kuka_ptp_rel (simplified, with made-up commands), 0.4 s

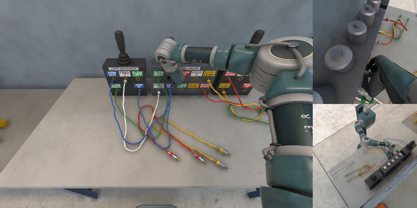R joints 105 22 -111 78 -98 81 -22, 675 -74 115, 40 35 -85, 0 -93 -38, 0, tips 15 38 103, 18 62 108, 6 46 62, -10 43 56, -22 42 51. Torso joints 655. Base. Head 0 47. Camera 131 -4 516, 68 0 -73, 0 -100 0

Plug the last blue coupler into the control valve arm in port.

PTP_REL {A1 0.41, A2 1.06, A3 -0.09, A4 2.27, A5 -0.27, A6 0.16, A7 1.18}
GRIP(1.4)
SET_thumb({thumb_x -6.8, thumb_y -23.7, thumb_z 16.4})
SET_index({index_x -6.8, index_y 30.4, index_z 21.4})
